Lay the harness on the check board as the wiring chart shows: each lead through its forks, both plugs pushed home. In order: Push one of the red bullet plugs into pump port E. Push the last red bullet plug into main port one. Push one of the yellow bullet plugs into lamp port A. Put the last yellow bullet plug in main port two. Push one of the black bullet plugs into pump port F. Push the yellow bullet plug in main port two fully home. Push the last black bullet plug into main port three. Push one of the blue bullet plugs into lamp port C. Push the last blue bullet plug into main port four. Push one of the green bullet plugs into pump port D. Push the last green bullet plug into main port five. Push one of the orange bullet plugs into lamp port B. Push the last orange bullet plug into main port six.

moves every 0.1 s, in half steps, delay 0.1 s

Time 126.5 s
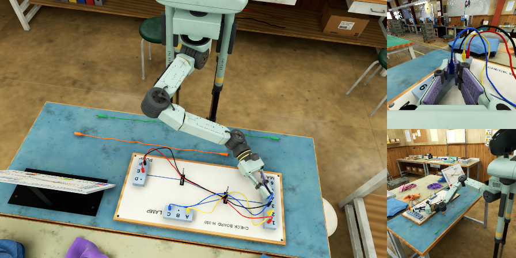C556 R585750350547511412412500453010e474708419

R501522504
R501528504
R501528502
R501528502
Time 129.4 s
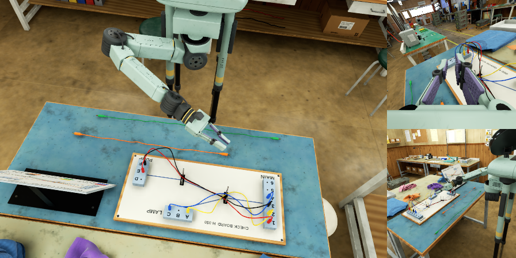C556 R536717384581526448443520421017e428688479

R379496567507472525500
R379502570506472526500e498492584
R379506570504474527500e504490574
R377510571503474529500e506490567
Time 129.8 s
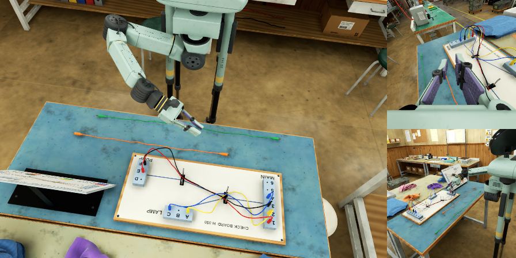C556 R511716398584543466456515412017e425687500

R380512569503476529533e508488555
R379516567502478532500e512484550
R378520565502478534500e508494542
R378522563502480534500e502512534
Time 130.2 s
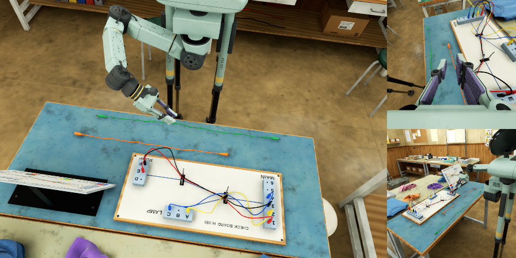C556 R483720414575563480469507405028e427685516

R377526561502482534500
R376530560502484537500
R379530557503484539500e513482528
R376534554503486542500e516476526
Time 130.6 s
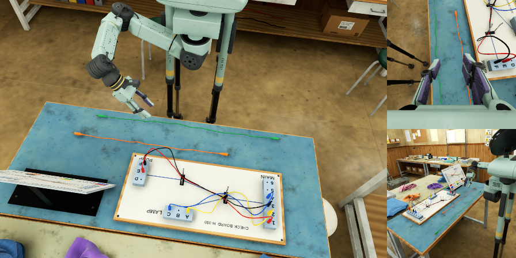C556 R458725427559580488479501402050e429686524

R374536551504488543500e515480524
R374536548504490543500e504508520
R372536545505492545500e501514520
R373536541505494547500e505502516
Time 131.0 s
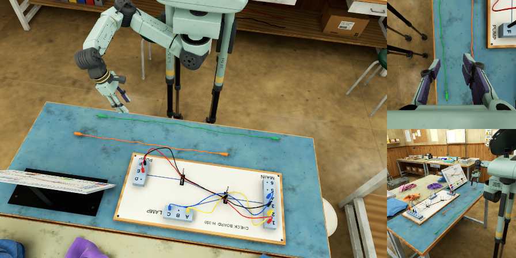C556 R432733437533594493486498401050e430686529

R384534538507496546500e511486517
R396534533508498542500e510486512
R419534524508498535500e508488507
R444536514506498526500
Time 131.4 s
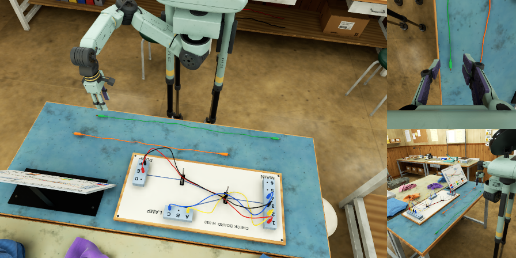C556 R412739443508600498489499401050e432684531

R469530507503500516500
R488520502
R500512500
R503506500500500500500
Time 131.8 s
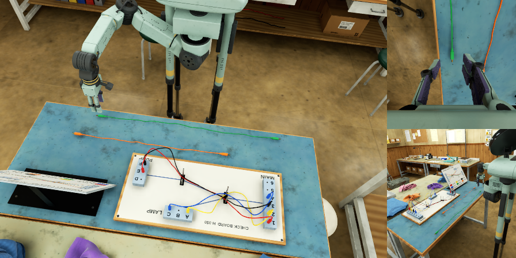C556 R407745445498600500489500401050e432684532

hold
hold
hold
R504528499501500504469
R509556498502498512500
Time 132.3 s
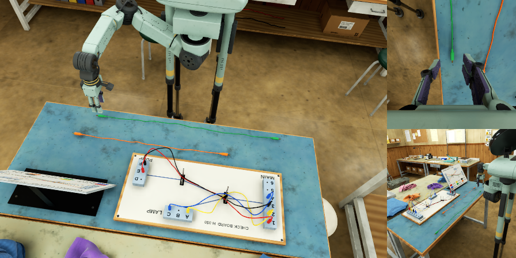C556 R407745445498600500489500401049e432685532

R509568498502498512500
R509568498500500510500
R504554499501500507500
R502536499
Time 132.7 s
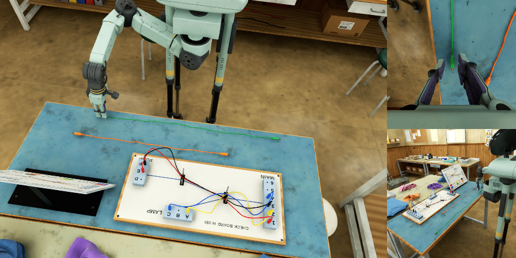C556 R409758444491600501489500401025e431688532

R500518500
hold
R501504502500500500481
hold
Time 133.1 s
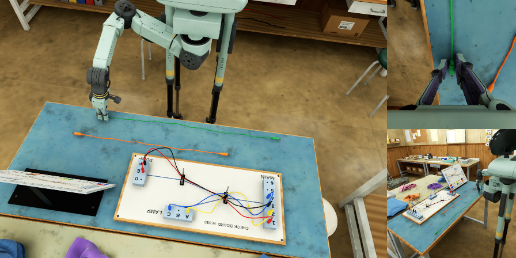C556 R409763444490599501490500401019e430690532

hold
R500502503
hold
hold
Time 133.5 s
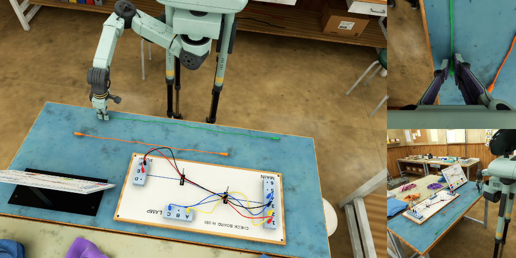C556 R409763444490599501490500401011e430690532

hold
hold
hold
hold
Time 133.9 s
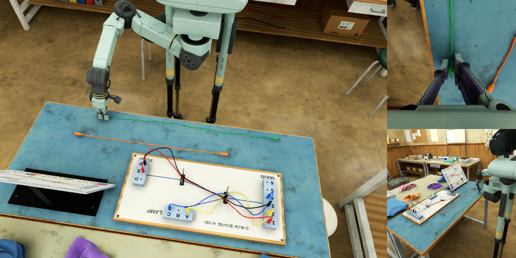C556 R409763444490599501490500401010e430690532

R498484501499490493500
R500464500499476483500
R511446504499466470500
R529440507498462460500
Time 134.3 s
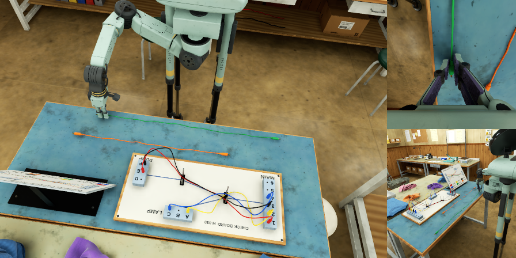C556 R409759444495600500498500400010e430690533

R552442510497464451500
R572442509495470443500
R584444502495482437500
R588446491497492436500
